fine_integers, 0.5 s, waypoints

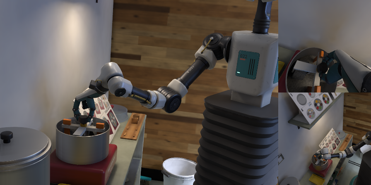R 561 -432 248, 1 0 -100, 31 -95 0, 28, tips 15 25 124, 24 69 125, 6 66 124, -10 42 56, -22 42 51. Base. Camera 1291 478 692, -73 -63 -27, -67 74 8
56065,-43218,24794,-30987,-4978,-174,2766,1530,2501,12403,2369,6932,12513,562,6603,12433,-1019,4238,5622,-2184,4169,5078,0,0,0

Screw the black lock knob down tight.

56009,-42940,24875,-30567,7285,6,1257,1995,5300,11456,2159,5284,12063,561,5554,12043,-1072,4281,5580,-2128,4115,5116,-2,-8,-3
